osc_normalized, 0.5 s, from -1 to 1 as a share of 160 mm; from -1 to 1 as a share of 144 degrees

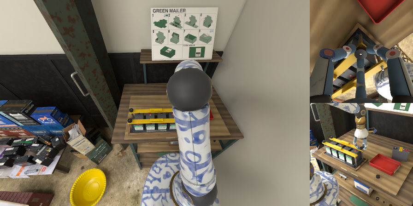R 475 -38 991, -1 0 -100, -98 -21 1, 26, tips 0 -21 146, 17 11 146, -20 9 147. Base. Camera 19 148 1549, 67 -2 -74, -4 -100 0

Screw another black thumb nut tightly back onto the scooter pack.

[0.001, 0.005, 0.001, 0.003, -0.001, 0.433, 0.53, 0.000, -0.019, 0.001, 0.022, 0.010, 0.000, -0.012, 0.014, 0.001, 0.000, 0.000, 0.000]
